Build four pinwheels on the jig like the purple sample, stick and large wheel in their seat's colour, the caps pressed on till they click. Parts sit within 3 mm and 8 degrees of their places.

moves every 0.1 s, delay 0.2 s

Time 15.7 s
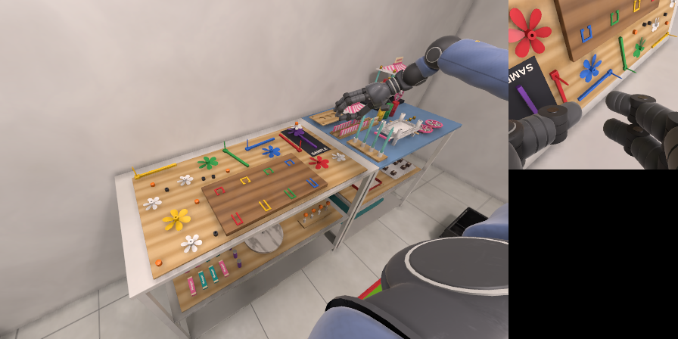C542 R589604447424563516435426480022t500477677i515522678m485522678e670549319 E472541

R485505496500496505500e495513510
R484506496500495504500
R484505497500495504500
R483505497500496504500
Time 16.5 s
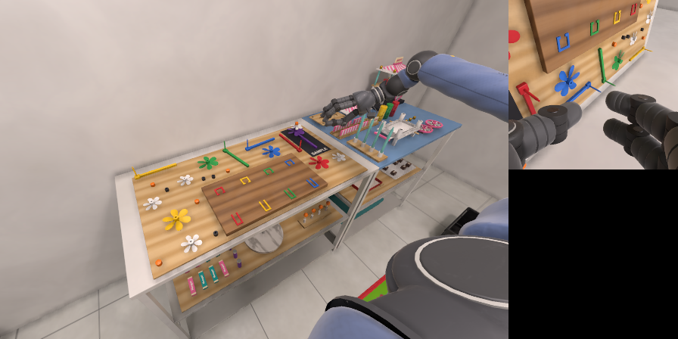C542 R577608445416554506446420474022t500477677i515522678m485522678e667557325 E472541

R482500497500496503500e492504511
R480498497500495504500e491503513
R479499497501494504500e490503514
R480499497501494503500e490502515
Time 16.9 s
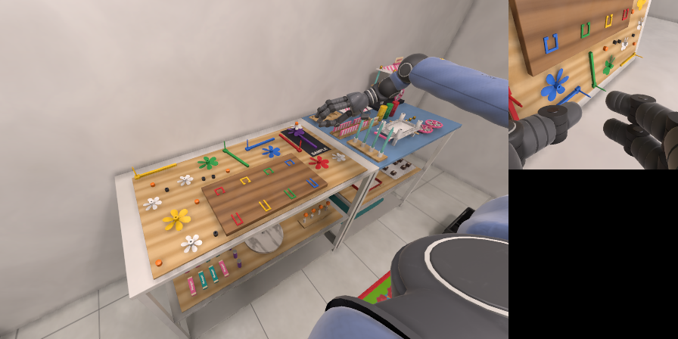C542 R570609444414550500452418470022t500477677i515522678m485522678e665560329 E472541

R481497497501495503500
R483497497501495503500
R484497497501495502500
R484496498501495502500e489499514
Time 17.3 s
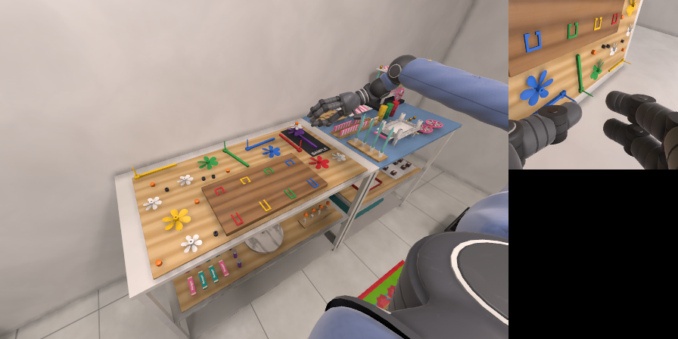C542 R562608444412546494458416465022t500477677i515522678m485522678e662560334 E472541

R485495498501496502500e492495511
R485494498501496502500e492495512
R485494497501496501500e491496512
R486495498501496501500e490495512
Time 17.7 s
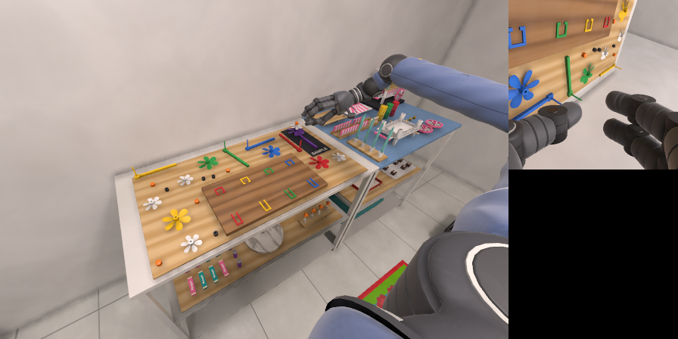C542 R556606443411544489463415461022t500477677i515522678m485522678e659559338 E472541

R487495498501496501500e490495512
R487496499500496500500e488493515
R487498500500497499500e488495514
R487499502499498498500e487494515
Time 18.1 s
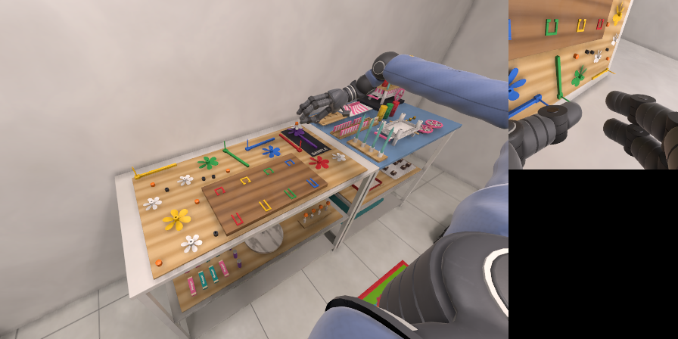C542 R550604443411543484467415458022t500477677i515522678m485522678e656558342 E472541

R487503503498499497500e487491515
R488503505498499495500e484489518
R489506506497500493500e482489519
R489509508497501492500e479487518
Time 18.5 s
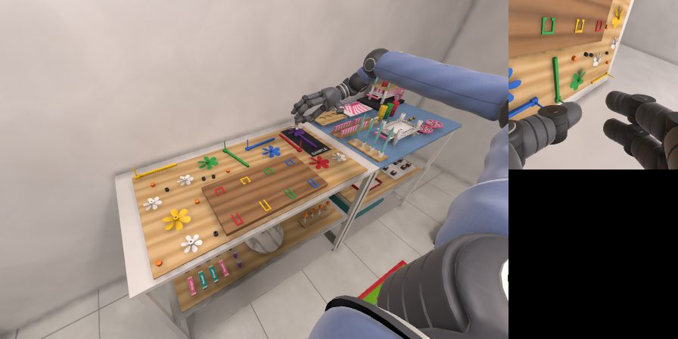C542 R545605445413545481465416459022t500477677i515522678m485522678e651555347 E472541

R490510510496502490500e479484520
R492511511496503488500e477482520
R494511512496504486500e475483521
R497511513496505485500e475481520
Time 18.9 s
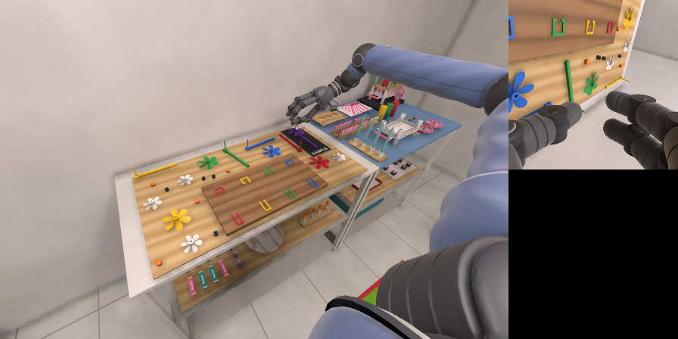C542 R541608449419554479454418465022t500477677i515522678m485522678e644549354 E472541

R500510512496505485500e474480519
R503507512497505485500e475480517
R504504512498505485500e474479516
R505503512499505485500e474478515
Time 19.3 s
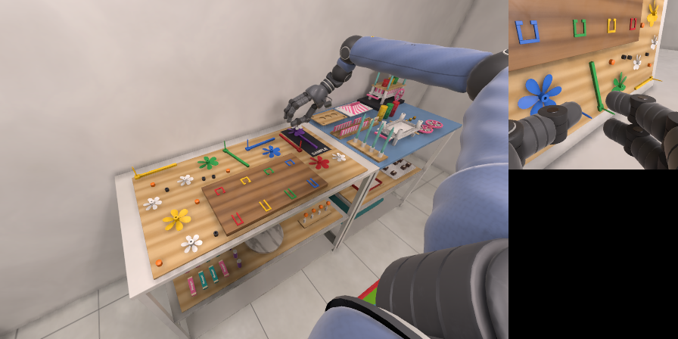C542 R541614455430568480437427474022t500477677i515522678m485522678e635542361 E472541

R506501512499505485500e474478514
R507499511500504486500e474478513
R507497510501503486500e475479511
R508495509502502487500e476480510
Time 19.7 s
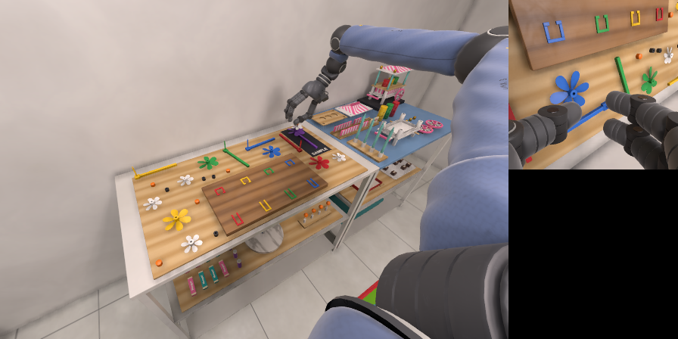C542 R544615461444581483421441481022t500477677i515522678m485522678e626533367 E472541

R507495508502501488500e476481509
R506494508503500489500e476481509
R505495508503499489500e476482508
R504494507504498490500e478484508
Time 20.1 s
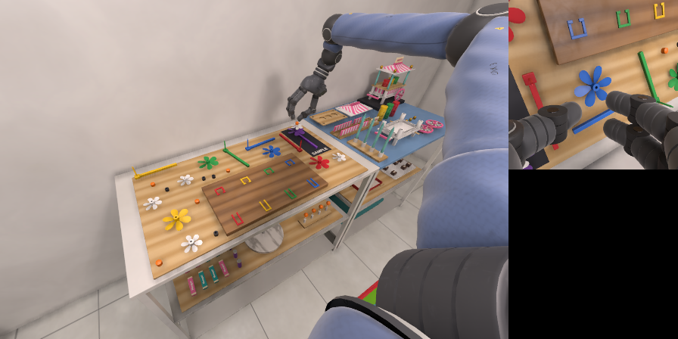C542 R548614465458590486412456482022t500477677i515522678m485522678e618525370 E472541

R503494506504497491500e478485507
R504494506504497492500e480486506
R503494506504496492500e479487506
R502494505504495493500e479488507
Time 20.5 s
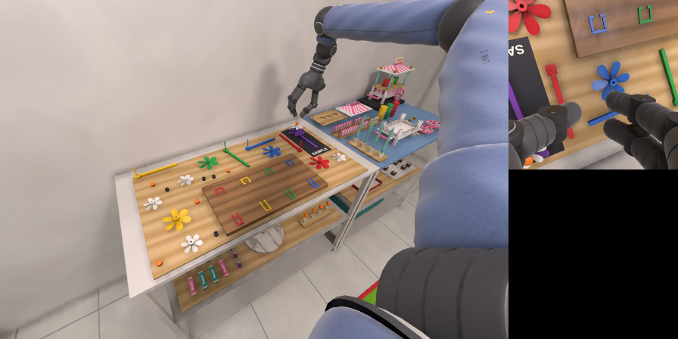C542 R551611469471595490407470477022t500477677i515522678m485522678e611517372 E472541

R501494504503495493500e480489505
R501495504503495493500e481490505
R501495504503495494500e482492505
R501495504503495495500e483492504
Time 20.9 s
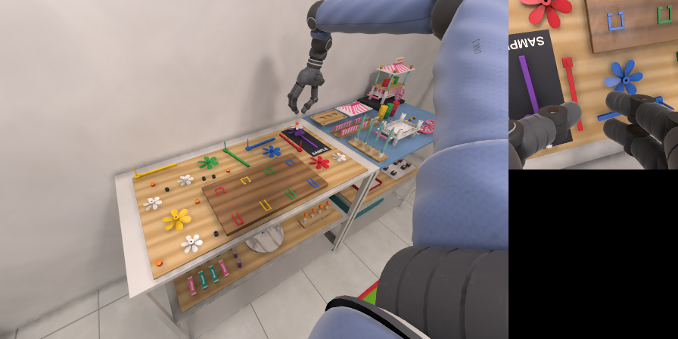C542 R552609472482598493407480470022t500477677i515522678m485522678e605512373 E472541

R501496503503495495500
R500495502503495495500
R500496502502495495500
R499496502502495496500
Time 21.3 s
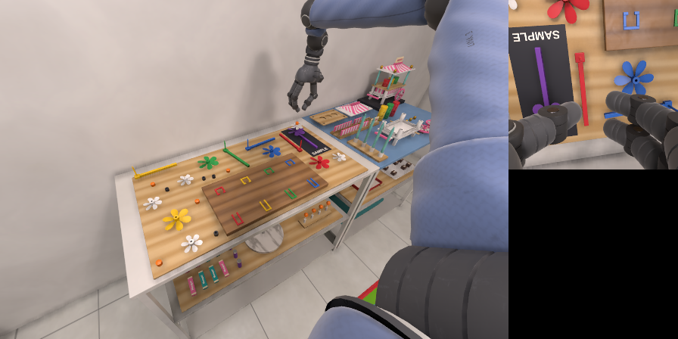C542 R553608474488599495408488463022t500477677i515522678m485522678e600507374 E472541

R500496502502496496500
R501497501502497497500
R500497501502497497500e489495502
R500497500501497497500
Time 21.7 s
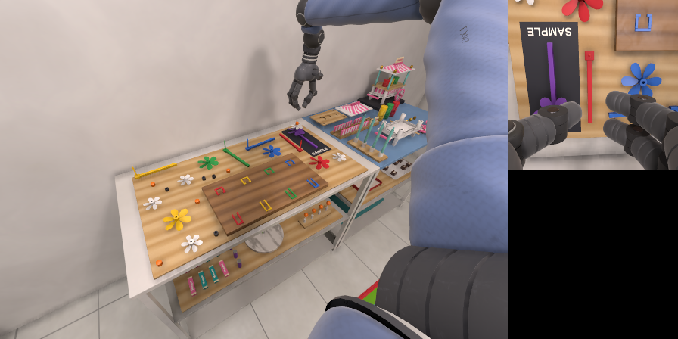C542 R554606476496600498410495456022t500477677i515522678m485522678e596505374 E472541

R499496500501497498500
R500498500501498499500
R500498500501499499500
hold
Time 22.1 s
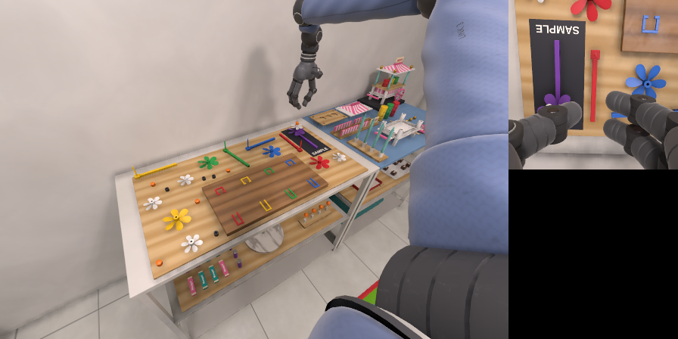C542 R554605477499600499412499452022t500477677i515522678m485522678e593502374 E472541

hold
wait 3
R498499498
R497498497
hold
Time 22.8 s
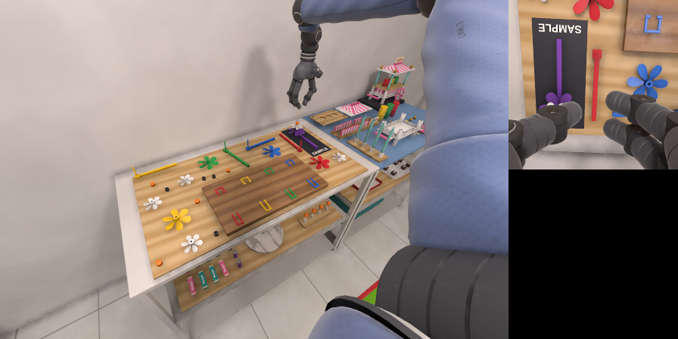C542 R554604477499600500412499452022t500477677i515522678m485522678e593502374 E472541

hold
hold
R500501499
R500504498500499499500
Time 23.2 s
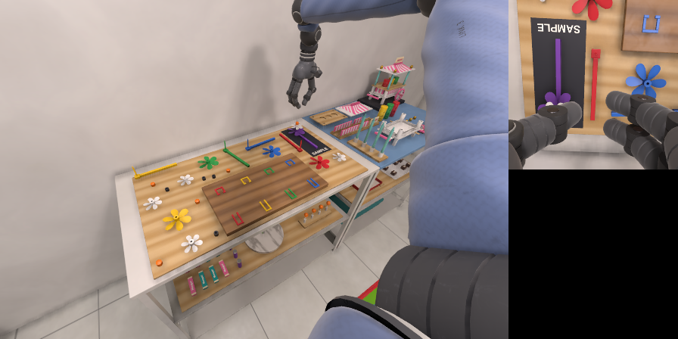C542 R553604477499600500412499452022t500477677i515522678m485522678e593502374 E472541

R500517498
R500533498
R501548499e507534512
R501557499
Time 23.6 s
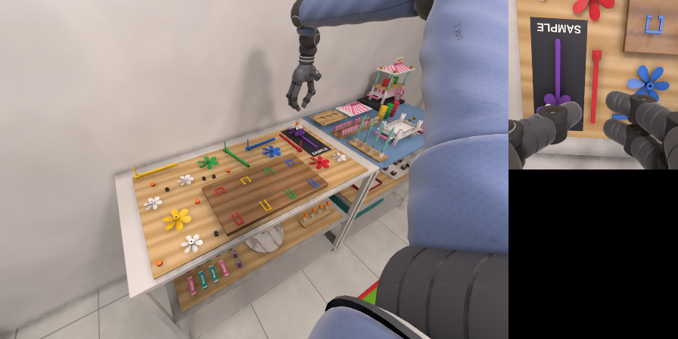C542 R553607477500600500413500451022t500477677i515522678m485522678e593503375 E472541

R501561498
R499558498
R499551498e502535509
R499542498e504537508
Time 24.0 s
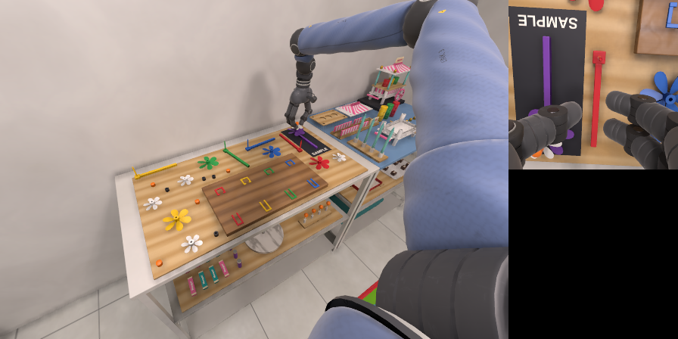C542 R554634477501600499413500451022t500477677i515522678m485522678e596517379 E472541

R500529498e504531506
R500517498e502521504
R500507498
hold
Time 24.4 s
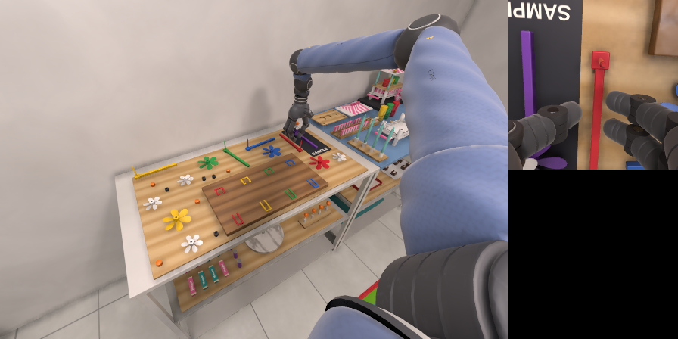C542 R553649477500600499413500451022t500477677i515522678m485522678e598530382 E472541

hold
hold
R498506498
R497513497500499500500
R497519496
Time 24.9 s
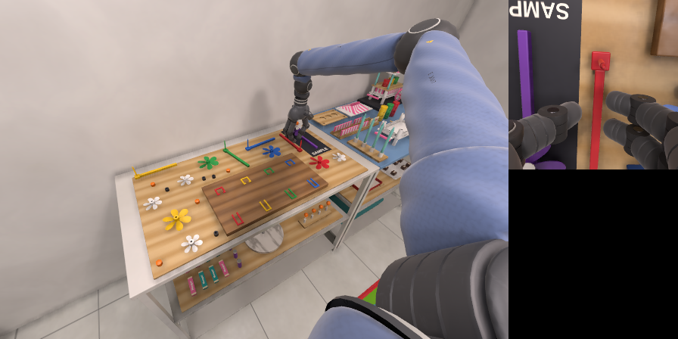C542 R553650477500600500413500451022t500477677i515522678m485522678e599532382 E472541

R497520497e497516504
R498517497e498518504
R499512498e499517503
R500506498
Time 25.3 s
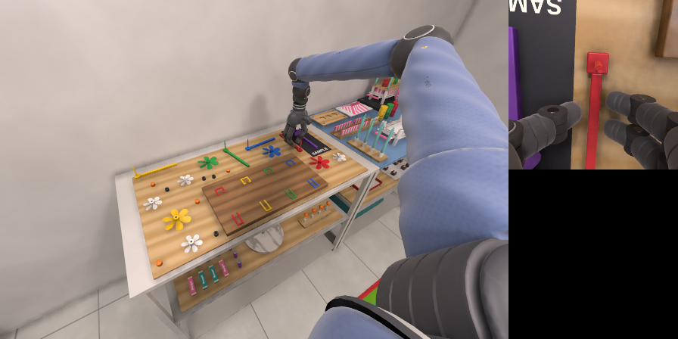C542 R552657476500600500413500450022t500477677i515522678m485522678e598536383 E472541

hold
hold
R500503498
R500500498m500500501
hold
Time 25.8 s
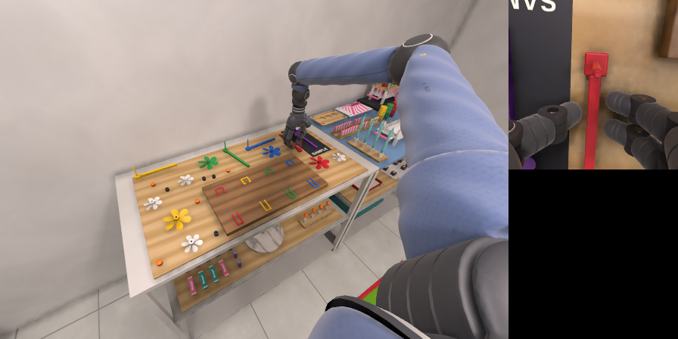C542 R552659476500600500413500450022t500477676i515522678m485522678e599539383 E472541

hold
Rt500504500i500496500m500496500
Rt500505500i500495500m500495500
hold
R500500499t500505500i500495500m500494500
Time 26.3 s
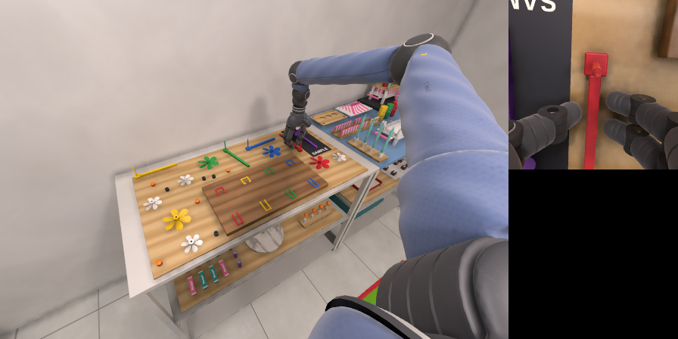C542 R552659476500600500413500450022t500477677i515521678m485521678e599539383 E472541

Rt500505500i500495500m500494500
Rt500505500i500495500m500494499
Rt500500499i500500499m500493499
Rt500499499i500500499m500493499
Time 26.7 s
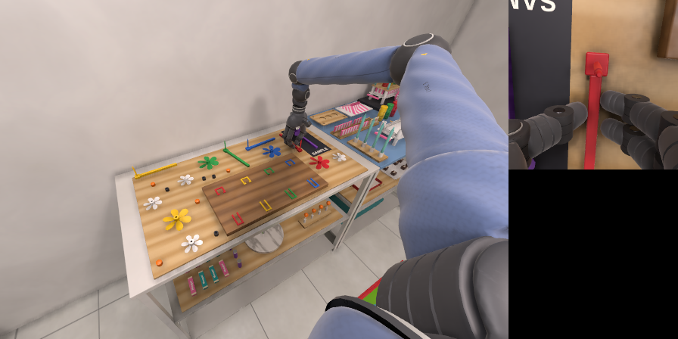C542 R552659476500600500413500450011t500483677i515516678m485519679e599539383 E472541

Rt500504499i500497499m500497499
Rt500508498i500495499m500496498
hold
Rt500506498i500495499
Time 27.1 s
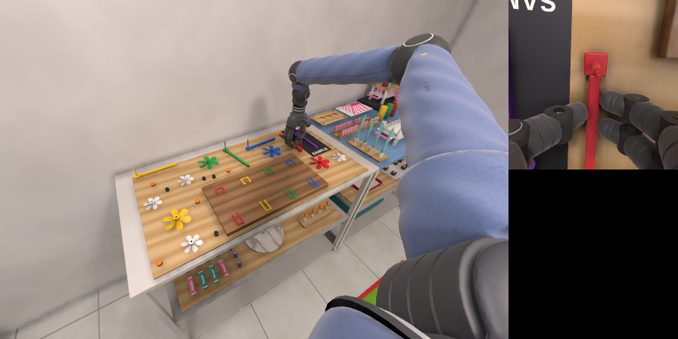C542 R552659476500600500413500450010t500483676i515515678m485515679e599539383 E472541

hold
Ri500494498
hold
R499499498
R498491497500498500500
R496482494500495500500
R485475481501484500500
